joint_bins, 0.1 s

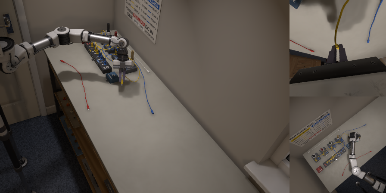R joints -25 91 88 67 -119 -84 -105, 828 -189 964, -20 -45 -87, 90 -43 1, 10. Torso joints 658. Base. Camera 228 -1294 2047, 42 59 -69, 86 -49 10

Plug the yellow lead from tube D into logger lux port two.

124 137 131 133 129 123 136 1 119 128 128 128
